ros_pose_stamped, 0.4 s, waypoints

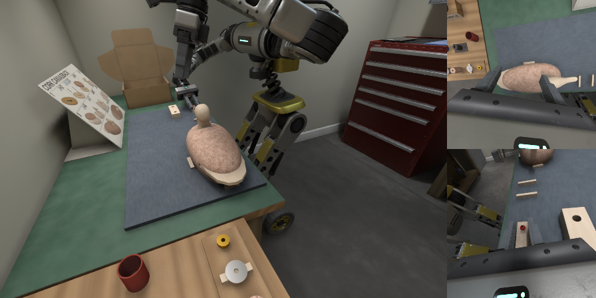R 332 -106 842, -13 86 -50, 99 15 0, 26. L 446 323 1090, 33 8 -94, -33 -92 -20, 80. Base. Camera 544 848 1197, -29 -79 -54, -92 38 -6
right_pose: {position: {x: 0.3318, y: -0.1063, z: 0.8424}, orientation: {x: -0.565, y: -0.656, z: -0.326, w: 0.380}}
right_gripper: {position: 0.0258}
left_pose: {position: {x: 0.4459, y: 0.3228, z: 1.0898}, orientation: {x: -0.968, y: 0.184, z: -0.158, w: 0.072}}
left_gripper: {position: 0.0799}
base: {forward: 0.0000, left: 0.0000, turn_left: 0.000}

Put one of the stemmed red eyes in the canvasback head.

right_pose: {position: {x: 0.3317, y: -0.1056, z: 0.8394}, orientation: {x: -0.567, y: -0.656, z: -0.326, w: 0.378}}
right_gripper: {position: 0.0208}
left_pose: {position: {x: 0.4453, y: 0.3229, z: 1.0893}, orientation: {x: -0.968, y: 0.183, z: -0.158, w: 0.072}}
base: {forward: -0.0001, left: 0.0001, turn_left: 0.000}
